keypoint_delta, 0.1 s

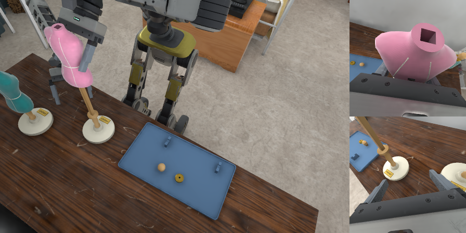R -330 695 515, 25 63 -73, -95 0 -32, 110. L -240 424 434, -34 69 -64, -89 0 46, 69. Base. Camera 794, 7 84 54, 100 -8 0

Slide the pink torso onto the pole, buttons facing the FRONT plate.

R500500500 L500505500509500495491500505 B500500500
